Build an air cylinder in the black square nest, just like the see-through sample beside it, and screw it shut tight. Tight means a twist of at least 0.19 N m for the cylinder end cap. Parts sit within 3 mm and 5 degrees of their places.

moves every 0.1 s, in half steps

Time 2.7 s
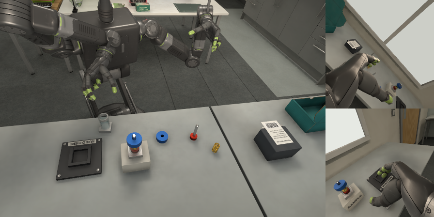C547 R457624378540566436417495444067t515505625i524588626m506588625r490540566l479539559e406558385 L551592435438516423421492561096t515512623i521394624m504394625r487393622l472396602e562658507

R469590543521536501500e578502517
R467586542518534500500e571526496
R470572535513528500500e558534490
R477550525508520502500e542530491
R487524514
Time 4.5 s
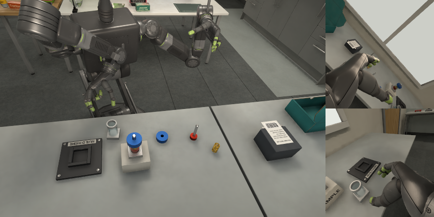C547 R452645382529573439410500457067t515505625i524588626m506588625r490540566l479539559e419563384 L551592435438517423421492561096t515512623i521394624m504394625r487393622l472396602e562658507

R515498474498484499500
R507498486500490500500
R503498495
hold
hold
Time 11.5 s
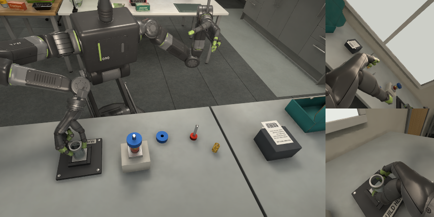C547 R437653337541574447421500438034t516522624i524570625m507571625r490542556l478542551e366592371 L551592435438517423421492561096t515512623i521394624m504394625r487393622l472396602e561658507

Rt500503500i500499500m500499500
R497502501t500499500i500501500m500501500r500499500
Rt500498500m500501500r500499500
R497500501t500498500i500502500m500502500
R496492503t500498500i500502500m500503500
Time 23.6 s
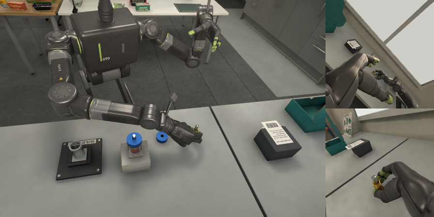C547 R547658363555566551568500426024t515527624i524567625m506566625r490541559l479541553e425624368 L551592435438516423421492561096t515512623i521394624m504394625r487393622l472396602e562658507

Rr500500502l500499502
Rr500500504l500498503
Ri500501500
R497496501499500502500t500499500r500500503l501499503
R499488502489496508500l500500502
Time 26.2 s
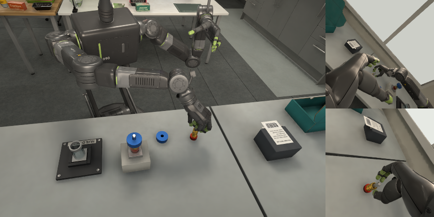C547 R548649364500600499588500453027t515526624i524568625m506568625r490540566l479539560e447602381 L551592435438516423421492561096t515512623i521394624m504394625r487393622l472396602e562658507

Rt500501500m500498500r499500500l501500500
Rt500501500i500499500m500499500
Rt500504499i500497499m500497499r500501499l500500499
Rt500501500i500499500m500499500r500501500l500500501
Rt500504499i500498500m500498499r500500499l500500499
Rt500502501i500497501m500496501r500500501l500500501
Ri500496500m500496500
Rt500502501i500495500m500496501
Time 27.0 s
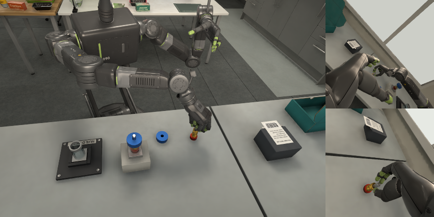C547 R548649364500600499588500453017t515531624i524563626m506563625r490540566l478539560e447602381 L551592435438516423421492561096t515512623i521394624m504394625r487393622l472396602e562658507

Rt500504500i500495500m500495500
Rt500505500i500495500m500495500
Rt500505500i500495500m500494500
Rt500505500i500494500m500494500
Rt500500499i500494500m500494500
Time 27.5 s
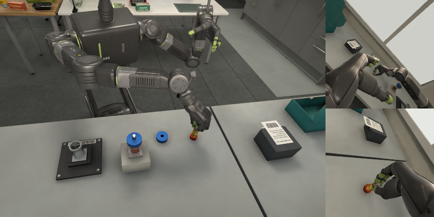C547 R548649364500600499588500453006t515535625i524556626m506555626r490540566l478539560e447602381 L551592435438516423421492561096t515512623i521394624m504394625r487393622l472396602e562658507

R497494501t500504499i499498499m500499499
R497488501502500501500t501509497i499498498m500498498r500500498l501500498
R496474500r500500497
R491458500t501509498i499497499m500497499l501500497
R485450499i499495499m499496498r500500497l501500497
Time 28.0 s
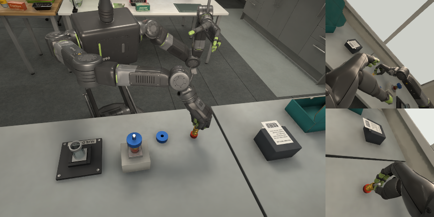C547 R548646364500600500589500453004t515537624i524556625m507555626r490540564l479539558e447600381 L551592435438516423421492561096t515512623i521394624m504394625r487393622l472396602e562658507

R478450496t500507498r500500497
R478460496r500500497l500500498
R484478497
Rm500498499r500501498l500501498
hold
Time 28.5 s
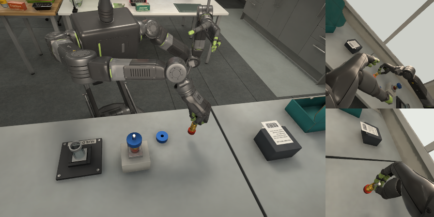C547 R544638363500600500588500453003t515537624i524556626m506554625r490540560l479539555e444596380 L551592435438517423421492561096t515512623i521394624m504394625r487393622l472396602e562658507

hold
R473490496t501507498r500501498l500501499
R444484491499502497500
R413478483499506497500
R398478482501506498500
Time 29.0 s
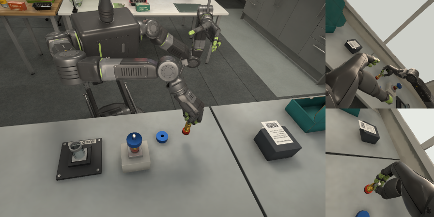C547 R536636361501600500588499452003t515537624i524556626m506554625r490542558l479541553e434594374 L551592435438516423421492561096t515512623i521394624m504394625r487393622l472396602e562658507

R387474482500506500500
R384470483500506500500
R384468483501506498500
R385466481501506498500
R384466478500506500500
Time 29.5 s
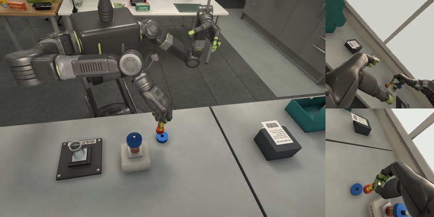C547 R508629356503600499585497447003t515537624i524556626m506554625r490542558l479541553e407590366 L551592435438516423421492561096t515512623i521394624m504394625r487393622l472396602e562658507

R384466478500508500500
R383470476i498494497
R384476474503506499500
R384480469503506499500e399510512
R385484467e401512522
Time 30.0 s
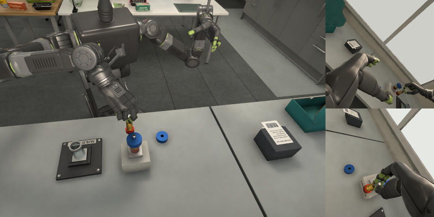C547 R480623350504600499582497443003t515537624i524556625m506554625r490542558l479541553e380592367 L551592435438516423421492561096t515512623i521394624m504394625r487393622l472396602e562658507

R383488467500504500500e402516524
R386494466500504500500e407524529
R388498466500504500500e412526531
R390502466500504500500
R402502469500504500500
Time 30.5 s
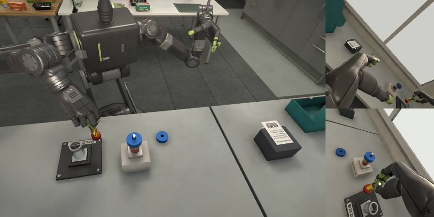C547 R452622341505600499580496440003t515537624i524556625m506554625r490542558l479541553e357597374 L551591435438517423421492561096t515512623i521394624m504394625r487393622l472396602e562658507

R417506474500504500500
R438508482500504500500
R455508487498504499500
R476506495
R490500498500502500500
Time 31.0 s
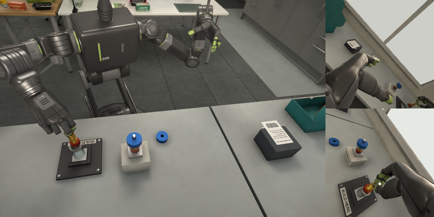C547 R437625336505600498578495437003t515537624i524556625m506554625r490542558l479541553e347602380 L551592435438517423421492561096t515512623i521394624m504394625r487393622l472396602e562658507

hold
hold
hold
Ri499495499m501499500
hold
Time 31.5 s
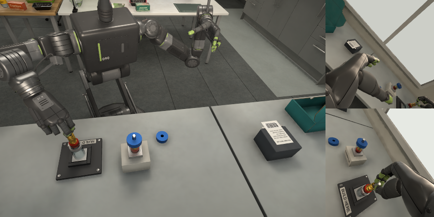C547 R437625336505600499577495437003t515537624i524556625m506554625r490542558l479541553e347602380 L551592435438517423421492561096t515512623i521394624m504394625r487393622l472396602e562658507

R501498503
hold
hold
hold
R501500503497500501500
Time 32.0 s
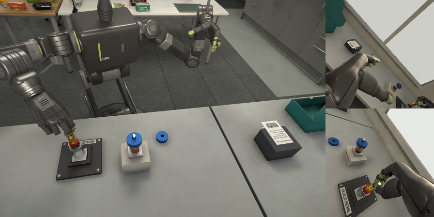C547 R437625336505600499577495437003t515537624i524556626m507555626r490542558l479541553e347602380 L551592435438517423421492561096t515512623i521394624m504394625r487393622l472396602e562658507

R501502503
R501506503497500501500
R499508502
R497510501
R497510501
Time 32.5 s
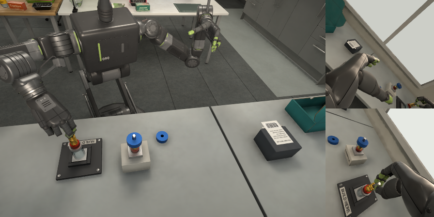C547 R437627336504600497577495437003t515537624i524556626m507555626r490542558l479541553e346603380 L551592435438517423421492561096t515512623i521394624m504394625r487393622l472396602e562658507

R499506502
hold
hold
hold
R499506502
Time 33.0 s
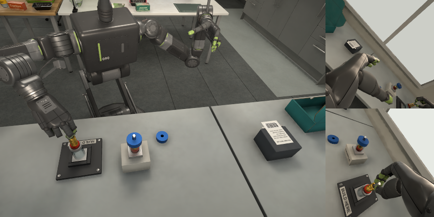C547 R437628336504600497577495437003t515537624i524556626m507555626r490542558l479541553e346603380 L551592435438517423421492561096t515512623i521394624m504394625r487393622l472396602e562658507

R499516502498500499500t502506498i499494498
R499530502
R499538502
R499542502
R499540502
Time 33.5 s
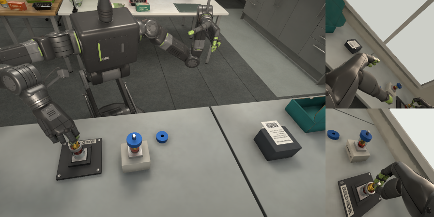C547 R437636336504600496577494437003t515537624i524556626m507554625r490542558l479541553e345606381 L551592435438517423421492561096t515512623i521394624m504394625r487393622l472396602e562658507

R498532504
R498522504
R499512502
hold
R500500500
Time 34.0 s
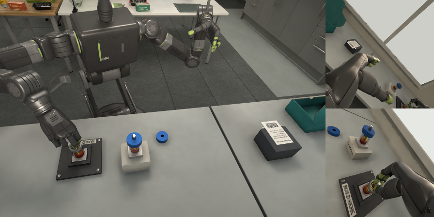C547 R437642336505600496577494437003t515537624i524556626m507554625r490542558l479541553e344608381 L551592435438517423421492561096t515512623i521394624m504394625r487393622l472396602e562658507

R499498502
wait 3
R499500502t501503499i499497499
Rt500501500i500500501m500500501
Rt500499500i500501500m500501500
Rt500498500i500502500m500502500
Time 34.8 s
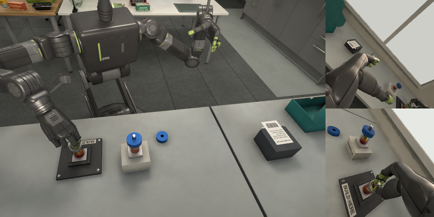C547 R437642336505600496577494437005t515535625i524557626m507555626r490542558l479541553e344608381 L551592435438517423421492561096t515512623i521394624m504394625r487393622l472396602e562658507

R499498502t500498500i500502499m500503500
R501494503t500497500i500503500m500504500
R515488510500498500500t500492500i500509500m500511500r500500502l500500502e510484494
R533484518t500487500i499513500m500515500l500500503e523482484
R554484530501496503500t500484500i499516499m500517500r500499506l500499503
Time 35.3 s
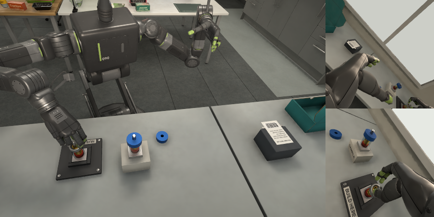C547 R442640338504600497578495438028t515525625i524568626m507568626r490542560l478541555e346606380 L551592435439517423421492561096t515512623i521394624m504394625r487393622l472396602e562658507

R566488543t500482500i500517499m500517500l500500503
R578490555499496502500t500482500i500518500m500517500r500499505l500500502
R582498565499496502500t500481500i500518500m500518500l500500502
R585506569t500486500i500514500m500514500e572478465
R588510566t500492500l501499502e583476466
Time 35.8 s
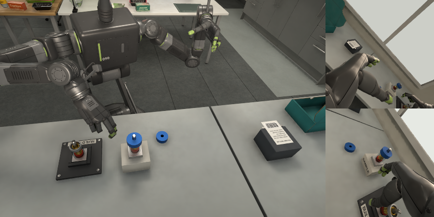C547 R462640352502600497580496440079t515499625i524594626m507593626r490540565l478540558e360601372 L551592435439517423421492561096t515512623i521394624m504394625r487393622l472396602e562658507

R593512560500498500500e591476468 L499498502
R597512553
R598514540
R603518531500498500500
R605522517502498501500
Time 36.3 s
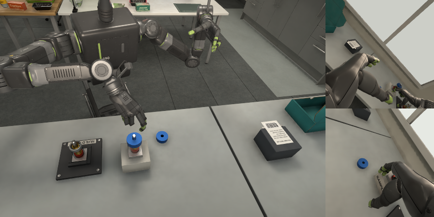C547 R484644363502600497581497441082t515498625i524595625m507595626r490540566l479539559e385598365 L551592435439517423421492561096t515512623i521394624m504394625r487393622l472396602e562658507

R606526506502498501500
R605528499502498501500
R598528494503498499500
R583524493503498499500
R563518492
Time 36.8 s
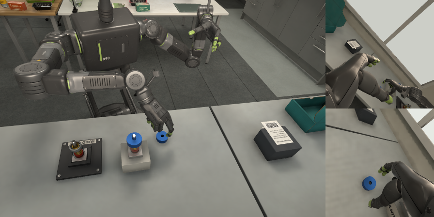C547 R512652363500600500582500442082t515498625i524595625m507595626r490540566l479539559e411601365 L552592435439517423421492561096t515512623i521394624m504394625r487393622l472396602e562658507

R536508495
hold
hold
hold
hold
R497498501500498500500
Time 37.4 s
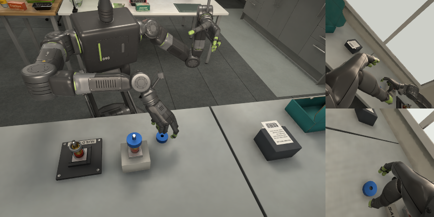C547 R515652362500600500582500442082t515498625i524595625m507595626r490540566l479539559e415602365 L551592435438517423421492561096t515512623i521394624m504394625r487393622l472396602e562658508

R497500501t500501500i500498500m500498500
R498514499t500507500i500492500m500492500
R496532498t500510500i500489500m500489500
R496544498t500509500i500496500m500495500
R496544500t500502500i500496500m500496500
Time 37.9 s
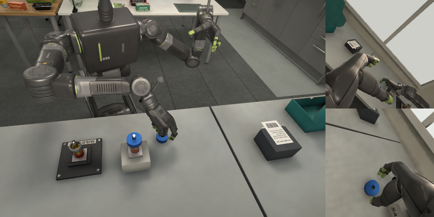C547 R515658362500600500582500443065t515507625i524586626m507586626r490540566l479539559e415605365 L551592435438516423421492561096t515512623i521394624m504394625r487393622l472396602e562658507

R497536501t500502500
R497528501t500502500i500497500
R497516501
R497510501t500498500m500499500
Rt500503500i500497500m500496499r500500499l500500499
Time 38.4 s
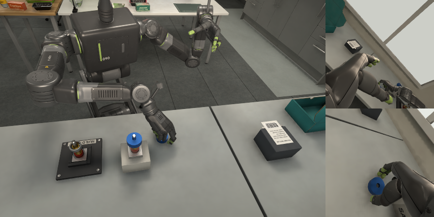C547 R514665362500600500582500443061t515509625i524584626m507584626r490540566l479539559e415608365 L551592435438516423421492561096t515512623i521394624m504394625r487393622l472396602e562658507

Rt500500499i500499500m500499500r500500501l500499500
Rt500501500m500499500r499500500
Rt500500499i500501500m500502500l500500501
hold
Rt500501500
hold
R498498499
hold
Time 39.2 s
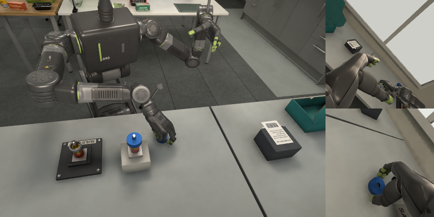C547 R514665362500600500582500443059t515510624i524583626m507584625r490540566l479539560e415609365 L551592435438516423421492561096t515512623i521394624m504394625r487393622l472396602e562658507

hold
R497498501
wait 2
Rt500505500i500495500m500495500
hold
Ri500495500m500495500
Rt500504500i500495500m500495500
Rt500504500i500495500m500495500
Rt500504500i500494500m500495500
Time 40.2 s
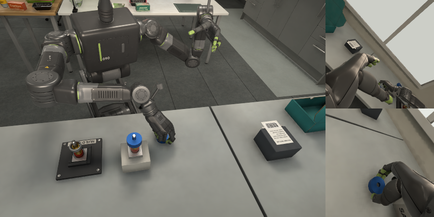C547 R514665362500600500582500443047t515515625i524577626m507577625r490540566l479539560e415609365 L551592435438516423421492561096t515512623i521394624m504394625r487393622l472396602e562658507

Rt500502500i500498500m500499500
Rt500509499i499496499m500497499r500500499l500500498
Rt501517497i499493498m499494498r500500497
Rt501519497i499492499m499493498l501500497
R497494501t502519497i499490499m500491498r500500497
R496488503r500500497l501501498
